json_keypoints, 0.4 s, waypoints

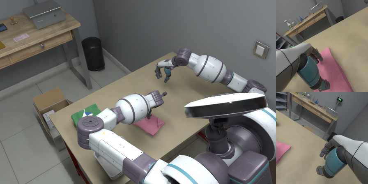R 779 -355 168, 3 10 -99, 100 6 4, 35, tips 22 30 153, 30 86 154, 6 86 155. L 712 -118 56, 1 -1 -100, -98 -19 -1, 80, tips 21 -8 154, 30 -108 155, 6 -108 155. Base. Camera -141 536 1307, 57 -42 -70, -63 -77 -5
{"right": {"points": [775.2, -367.0, 287.4, 751.2, -356.6, 167.0, 806.5, -353.3, 169.1], "thumb": [21.7, 30.0, 153.0], "index": [29.7, 86.0, 154.4], "middle": [6.0, 85.7, 154.5]}, "left": {"points": [710.1, -117.1, 176.3, 662.7, -127.5, 55.7, 760.9, -108.7, 56.9], "thumb": [21.1, -7.8, 153.6], "index": [30.0, -108.4, 154.7], "middle": [5.9, -108.1, 154.7]}, "base": [0.0, 0.0, 0.000]}

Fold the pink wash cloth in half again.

{"right": {"points": [775.4, -366.8, 287.2, 751.4, -356.4, 166.8, 806.7, -353.1, 168.8], "thumb": [21.6, 29.7, 153.0], "index": [29.9, 86.3, 154.4], "middle": [6.0, 85.8, 154.5]}, "left": {"points": [709.8, -116.1, 149.4, 662.5, -126.6, 28.7, 760.7, -107.8, 30.1], "thumb": [21.2, -7.9, 153.5], "index": [30.0, -107.7, 154.7], "middle": [5.9, -107.9, 154.7]}, "base": [0.0, 0.1, 0.000]}
